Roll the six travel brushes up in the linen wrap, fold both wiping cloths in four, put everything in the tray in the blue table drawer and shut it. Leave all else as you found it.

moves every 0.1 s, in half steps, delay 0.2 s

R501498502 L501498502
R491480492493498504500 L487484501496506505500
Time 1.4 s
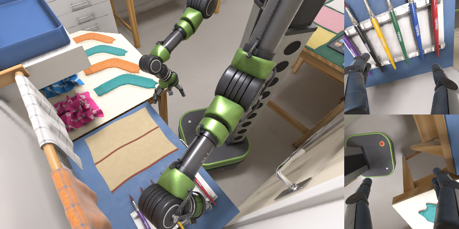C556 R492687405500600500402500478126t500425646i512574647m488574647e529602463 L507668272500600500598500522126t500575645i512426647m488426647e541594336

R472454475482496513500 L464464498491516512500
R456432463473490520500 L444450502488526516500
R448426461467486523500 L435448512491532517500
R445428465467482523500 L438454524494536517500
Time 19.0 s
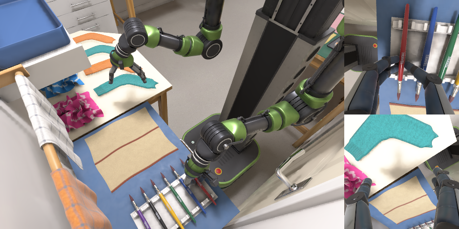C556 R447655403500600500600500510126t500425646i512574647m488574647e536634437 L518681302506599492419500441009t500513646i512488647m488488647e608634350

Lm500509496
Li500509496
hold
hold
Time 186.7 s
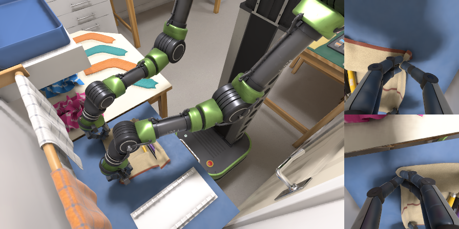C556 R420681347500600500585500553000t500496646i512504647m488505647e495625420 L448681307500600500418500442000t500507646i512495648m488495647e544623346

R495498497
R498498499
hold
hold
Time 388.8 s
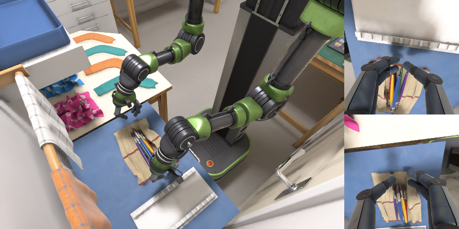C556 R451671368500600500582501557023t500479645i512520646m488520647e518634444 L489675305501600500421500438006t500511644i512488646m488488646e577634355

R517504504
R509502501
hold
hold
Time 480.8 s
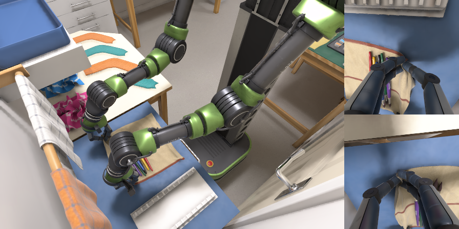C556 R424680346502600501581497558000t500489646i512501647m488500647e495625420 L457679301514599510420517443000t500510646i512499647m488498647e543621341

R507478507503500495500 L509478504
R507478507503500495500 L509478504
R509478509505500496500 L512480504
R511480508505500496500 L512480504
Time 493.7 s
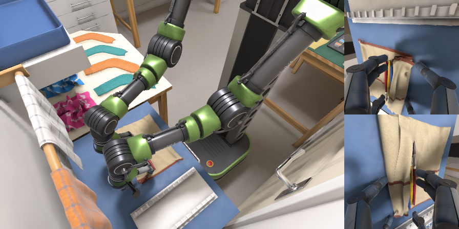C556 R449679333534591524574458553059t500461646i512537647m488537646e491614401 L467679304534591524426541447059t500538645i512463647m488463647e539618338

R510498507 L515504510
R510498507 L515504510
L513502509
R505500503 L511502508
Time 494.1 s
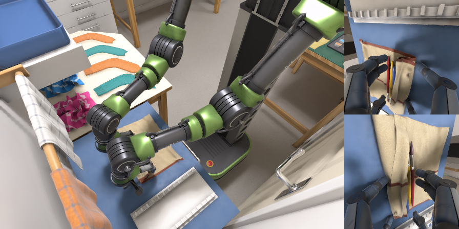C556 R451679334534591524574458553059t500461645i512537647m488537646e492616403 L469679306534591524426541447059t500539645i512463647m488463647e541620339

hold
hold
hold
R502498504
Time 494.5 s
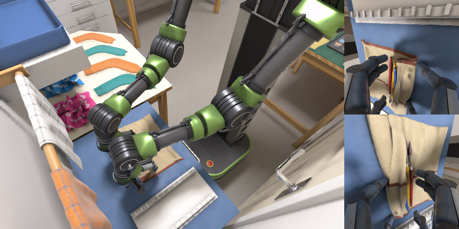C556 R452679335534591524574458553059t500461645i512537647m488537646e492616403 L470679307534591524426541447059t500539645i512463647m488463647e543621340

R502496504 L505500503
R502492501 L507498505
R502490501 L508494506t500501501
R502488501 L508492506
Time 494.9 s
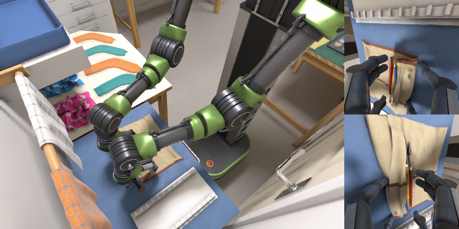C556 R452679335534591524574458553059t500461646i512537647m488537646e493616403 L470679307534591524426542447059t500539645i512463647m488463647e543621340

R503490502 L507488505
R505490503 L505488506t500499500
R508490506 L505488506
R509492509 L507490505
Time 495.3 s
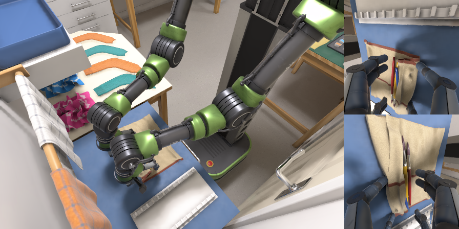C556 R452677335534591524574458553059t500461646i512537647m488537646e493617404 L471678308534591524426542447060t500540646i512463647m488463647e544621340

R509492509 L507490505
L505492503
R505496503 L505494503
hold
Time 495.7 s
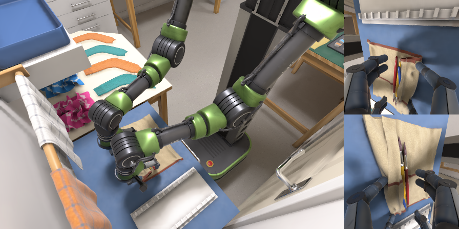C556 R453676336534591524574458553059t500461646i512537647m488537646e494618405 L472676308534591524426542447060t500539646i512463647m488463647e545622341

R503498502
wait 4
R503496502 L502498504
R505494503
R507494505 L503498507
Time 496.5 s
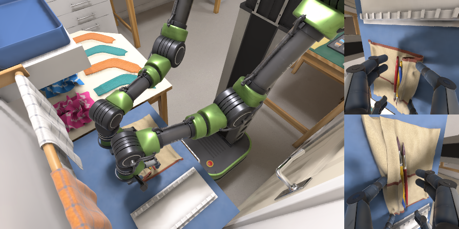C556 R454676336534591524574458553059t500461646i512537647m488537646e494618405 L472676309535591524426542447060t500539646i512463647m488463647e545622341

R507492507 L504498508
R507492507 L506498509
R507492507 L506496509
R507492507 L506496509
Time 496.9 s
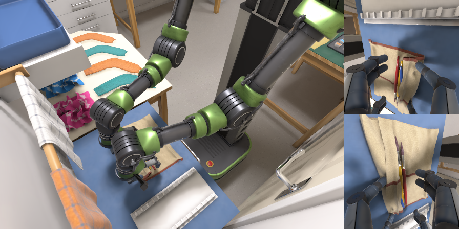C556 R454675337534591524574458553059t500461646i512537647m488537646e495618406 L473676309535591524426542447060t500539646i512463647m488463647e545622341

R507492507 L506496509
R505492506 L506496509
R504494505
R504494505 L504498505
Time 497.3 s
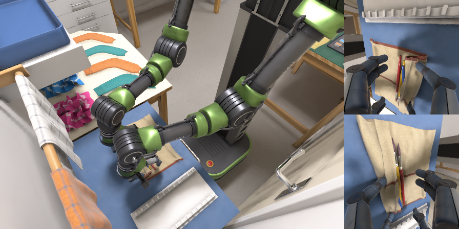C556 R455674338534591524574458553059t500461646i512537647m488537646e495619407 L474675311535591524426542447060t500539646i512463647m488463647e546623342

L502498504
hold
hold
hold
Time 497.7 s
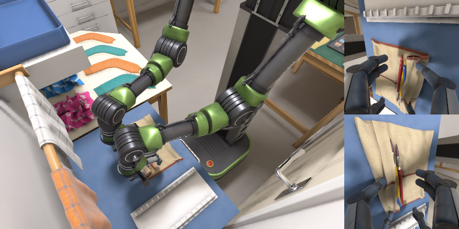C556 R456673338534591524574458553059t500461646i512537647m488537646e496620407 L474675312535591524426542447060t500539646i512463647m488463647e547623343

R502498504 L503498502
R504498505 L505498503
R505498506 L509500504
R508498506 L513500506
R510496507 L514500508
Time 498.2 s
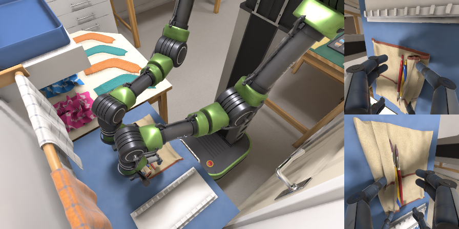C556 R456673339534591524574458553059t500461646i512537647m488537646e496620408 L474675312535591524426542447060t500539646i512463647m488463647e547624343

R511496508 L513498509
R512498511 L513498509
R512498511 L515498510
R512498511 L516500509
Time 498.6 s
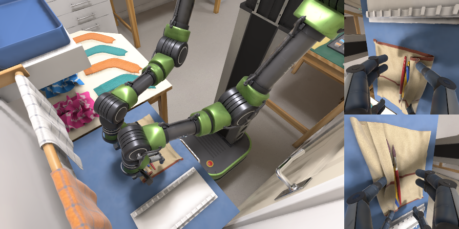C556 R458672340534591524574458553059t500461646i512537647m488537646e497621409 L476675313534591524426542447060t500539646i512463647m488463647e549625344

R512496511 L516500509
R512498511 L514498508
R512500511 L513498509
R512500511 L515498510
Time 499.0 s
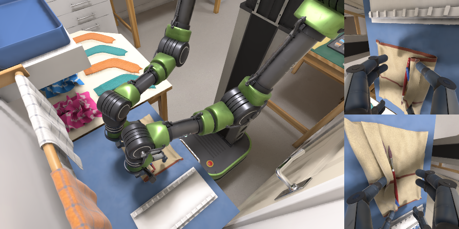C556 R460672342534591524574458553059t500461646i512537647m488537646e498622411 L479675314534591524426542447060t500539646i512463647m488463647e552626345

R512500511 L515500510
R512500511 L513500509
R512502511 L513500509
R512502511 L513500509
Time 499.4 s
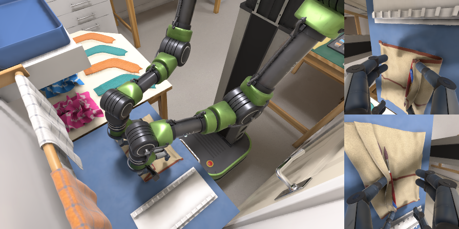C556 R461672343534591524574458553059t500461646i512537647m488537646e500624413 L481675316535591524426542447060t500539646i512463647m488463647e554627346

R512502511 L515500510
R510502510 L513500509
R510502510 L513500509
R509502509 L511500508
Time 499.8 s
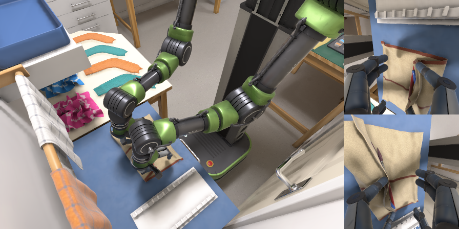C556 R463673345534591524574458553059t500461646i512537647m488537646e501625414 L484676317535591524426542447060t500539646i512463647m488463647e556628347

R507502507 L508500506
hold
hold
hold
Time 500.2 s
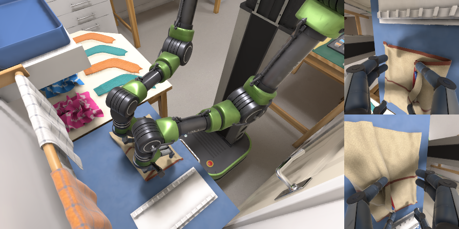C556 R465674346534591524574458553059t500461646i512537647m488537646e502626416 L485676319535591524426542447060t500539646i512463647m488463647e558629348

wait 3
R500494503t500503500i500497500m500498500 L500496503
R498490506t500511500i500489500m500489500 L500490503
R497482510t500512500i500488500m500488500 L500482503
R498478516499500502500t500512500i500488500m500488500 L500478503
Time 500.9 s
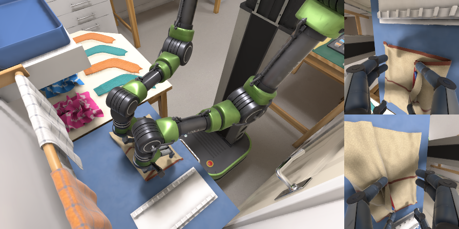C556 R465673346534591524574458553057t500462646i512536647m488537646e502626416 L485676319535591524426542447060t500539646i512463647m488463647e558629348

R497478522498500503500t500505500i500496500m500496500 L496478502
R494484530495500507500t500505499i500496499m500496499 L493480503
R493488534496500509500t500503500i500496500m500497500 L489484505
R492492536495500511500t500505500i500495500m500496500 L487488505
